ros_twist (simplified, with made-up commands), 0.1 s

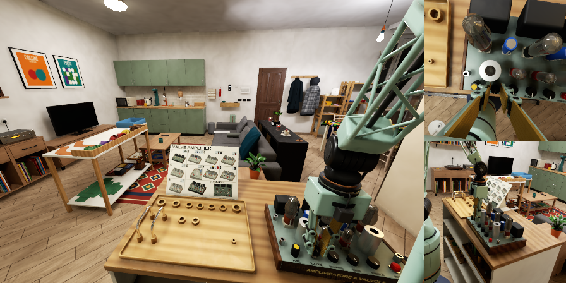R 306 -246 989, 0 0 -100, -43 -90 0, 28. Base. Head -17 20. Camera 69 183 1485, 90 -27 -34, -29 -96 0

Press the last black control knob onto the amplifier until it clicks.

twist: {linear: {x: -0.002, y: 0.002, z: -0.020}, angular: {x: 0.00, y: 0.00, z: 0.00}}
gripper: {position: 0.000}
cmd_vel: {linear: {x: 0.000, y: 0.000}, angular: {z: 0.00}}
head: {pan: 0.00, tilt: 0.00}
